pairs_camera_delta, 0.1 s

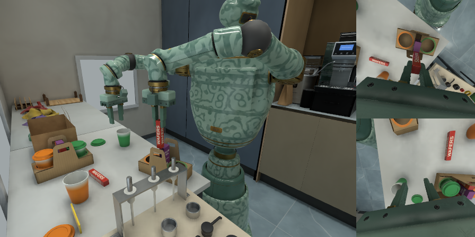R -277 4 812, -1 94 33, -50 29 -82, 43. L -68 17 656, 0 95 32, 87 16 -46, 20. Base. Camera 456, 1 -95 -32

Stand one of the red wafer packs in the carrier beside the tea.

R: position x=+0 y=+0 z=+0 | L: position x=-3 y=+2 z=-5 rotation rx=-0.1 ry=+0.0 rz=+0.1 grip=-1 | base forward=+0 left=+0 turn_left=+0.0
